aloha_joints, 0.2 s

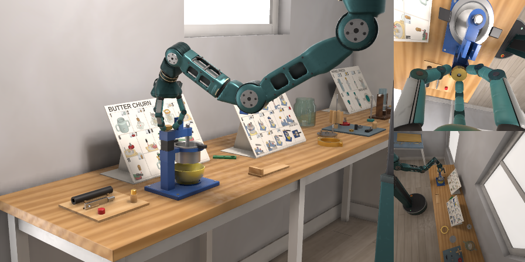R joints -24 50 75 -20 -89 -153, 623 200 234, -1 0 -100, -99 16 1, 35, tips 0 -27 152, 22 12 152, -22 12 152. Torso joints 768. Base. Camera -596 1305 567, 68 -70 -21, -71 -70 0
[-0.418, 0.865, 1.301, -0.357, -1.560, -2.671, 0.23, 0.000, -0.027, 0.152, 0.022, 0.012, 0.152, -0.022, 0.012, 0.152, 0.768, 0.000, 0.000, 0.000]

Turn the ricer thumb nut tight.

[-0.383, 0.836, 1.362, -0.176, -1.519, -2.910, 0.21, 0.000, -0.026, 0.152, 0.021, 0.011, 0.152, -0.020, 0.011, 0.152, 0.768, 0.000, 0.000, 0.000]
